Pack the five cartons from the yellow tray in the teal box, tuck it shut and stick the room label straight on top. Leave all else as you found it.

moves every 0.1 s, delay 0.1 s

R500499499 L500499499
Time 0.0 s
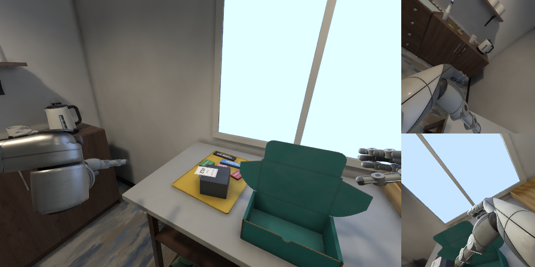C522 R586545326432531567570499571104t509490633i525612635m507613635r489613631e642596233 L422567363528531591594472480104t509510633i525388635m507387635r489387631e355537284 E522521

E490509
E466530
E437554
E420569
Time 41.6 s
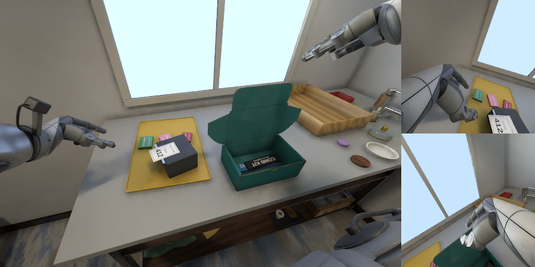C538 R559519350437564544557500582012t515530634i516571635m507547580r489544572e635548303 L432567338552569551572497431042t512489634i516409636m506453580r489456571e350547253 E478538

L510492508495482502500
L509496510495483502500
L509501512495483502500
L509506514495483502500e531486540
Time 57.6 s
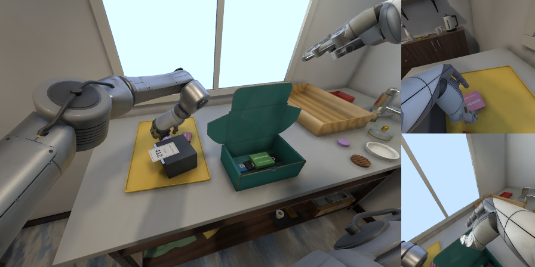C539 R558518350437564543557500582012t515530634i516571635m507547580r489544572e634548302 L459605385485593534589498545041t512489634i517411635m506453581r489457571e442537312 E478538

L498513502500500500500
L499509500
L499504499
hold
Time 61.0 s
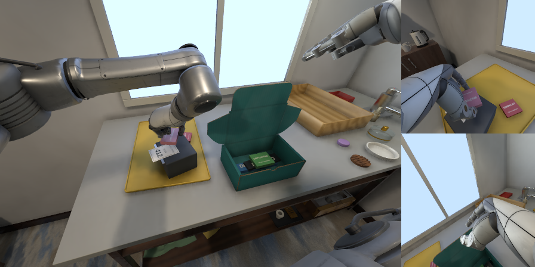C539 R558518350437564543557500582012t515530634i516571635m507547580r489544572e634548302 L474579351506592538599499487029t513481634i516420635m507452568r489453560e416526307 E478538

L530500461499518500500t499490498i502511498
L533500468499518500500t499490499
L535500476499519500500t499490499
L537500483499519500500t499489498i501510498
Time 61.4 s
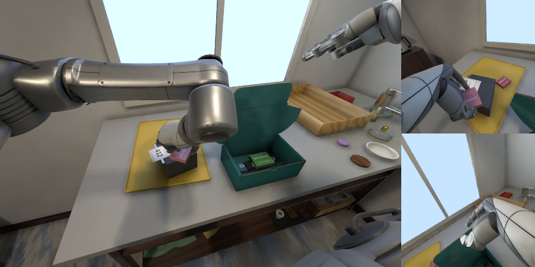C538 R558518350437564543557500582012t515530634i516571635m507547580r489544572e634548303 L488579336516592535592499461029t513481634i517420635m507452568r489453560e422523308 E478538

L539499490499519500500t499489498
L541499496500519500500t499489498
L543500504500519500500t499489498e522502503
L545499510500519500500t499489498e522504503
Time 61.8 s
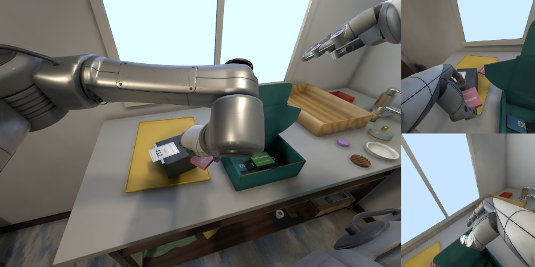C538 R558518350437564543557500582012t515530634i516571635m507547580r489544572e634548302 L506579333524593529577500437029t513481634i517420635m507452568r489453560e431522309 E478538

L546499513500519499500t499489498e521506503
L546499514501519499500t499489499
L546499515501519499500t499489499
L546499516501519499500t499489499
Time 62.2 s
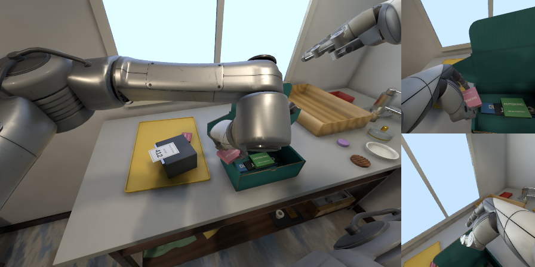C539 R558519350437564543557500582012t515530634i516571635m507547580r489544572e634548302 L526580339530593521557500418029t513481634i517420635m507452568r489453560e441524310 E478538

L546499516501519499500t499489498
L543503515501518499500t499489498
L535516514501515499500t499489498e518523503
L523529511501511499500t499489498e511535505
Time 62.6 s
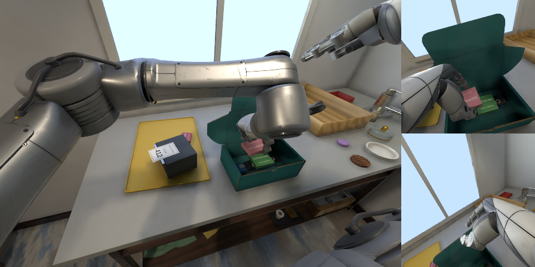C538 R558519350437564544557500582012t515530634i516571635m507547580r489544572e634548302 L545581345534593512533500406029t513481634i517420635m507452568r489453560e450529310 E478538

L510537507t499489498
L502537504t499489498
L499529501t499489499
L499518499500500499500t499489499
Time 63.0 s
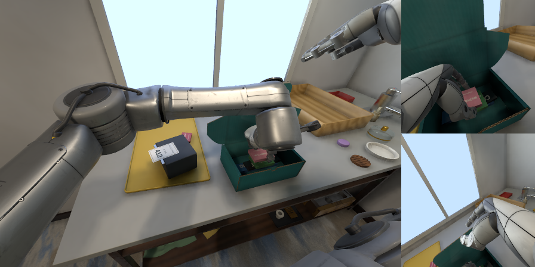C539 R558519350437564543557500582012t515530634i516571635m507547580r489544572e634548302 L550596348535593510526500403029t513481634i517420635m507452568r489453560e452539311 E478538

L499508499t499489499
Lt499489498
Lt499489498
L499499499t499489498
